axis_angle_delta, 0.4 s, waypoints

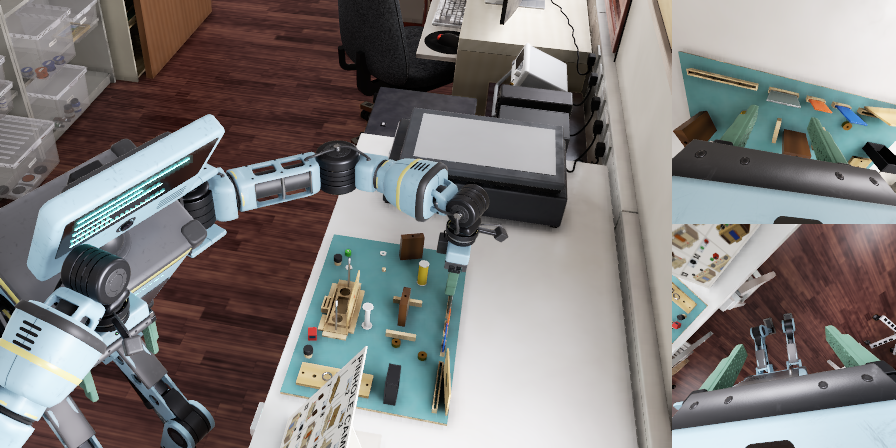R 340 -133 333, 0 0 -100, 0 -100 0, 110. L 544 582 114, -3 -2 -100, 44 -90 0, 70. Base. Camera 1047 -508 1257, -46 61 -65, 79 62 1

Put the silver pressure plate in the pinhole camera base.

right position: 0.0 0.0 0.0
left position: 0.1 0.2 -4.2; rotation: 0.35 -0.31 -0.88 0.6
base: 0.0 0.0 0.0
